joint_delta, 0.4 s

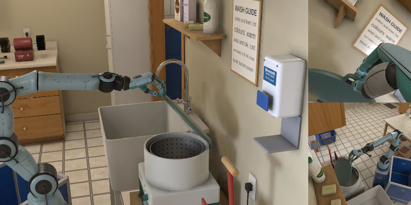R joints -50 -35 33 99 -59 5 60, 622 436 643, 49 49 -72, 51 51 69, 0, tips 19 46 148, 24 63 148, 4 64 148, -15 66 145, -33 64 130. Camera 1566 -1028 1210, -52 78 -33, 84 55 -3

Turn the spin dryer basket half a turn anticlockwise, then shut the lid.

R485323640578395511611500t498514495i500495498m500498499r501496498l500500500
